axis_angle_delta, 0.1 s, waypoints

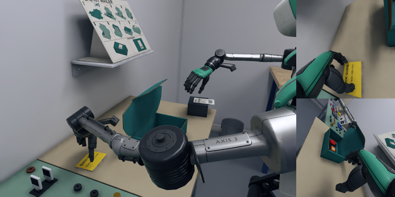R 466 -307 174, 26 20 -94, 22 94 26, 76, tips 15 1 125, 21 92 126, 4 93 126, -13 93 122, -28 94 108. L 670 215 40, 1 1 -100, -71 71 0, 66, tips 15 -6 124, 23 -87 125, 6 -88 125, -10 -40 66, -22 -39 60. Base. Camera 132 655 521, 50 -78 -37, -84 -54 1

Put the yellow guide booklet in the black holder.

right position: 0.0 -0.1 0.0; gripper: 7.6; thumb: 0.0 -0.1 0.0; index: 0.0 0.0 0.0; middle: 0.0 0.1 0.0; ring: 0.0 0.0 0.0; little: 0.0 0.0 0.0
left position: 0.1 -0.2 -1.6; rotation: 0.19 -0.89 0.42 0.1; gripper: 4.2; thumb: 0.1 -2.0 -0.1; index: 0.0 1.0 0.0; middle: 0.0 1.1 -0.1; ring: 0.0 -0.1 -0.2; little: 0.1 0.0 -0.2
base: 0.0 0.0 0.0
